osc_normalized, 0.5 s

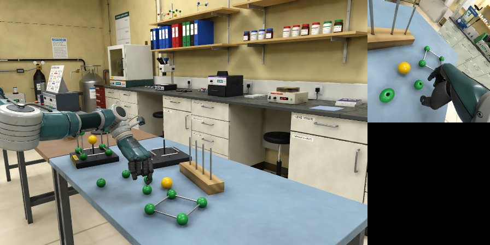R 472 -448 57, 0 -1 -100, 27 -96 0, 30, tips 15 16 124, 15 78 125, 6 44 74, -10 40 66, -21 39 60. Base. Camera 102 -1274 421, 54 82 -20, 83 -55 -2

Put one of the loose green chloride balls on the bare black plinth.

[0.087, -0.038, -0.001, 0.000, 0.000, 0.000, 0.38, 0.000, 0.000, 0.000, 0.000, 0.000, 0.000, 0.000, 0.000, 0.000, 0.000, 0.000, 0.000, 0.000, 0.000, 0.000, 0.000, 0.000, 0.000]
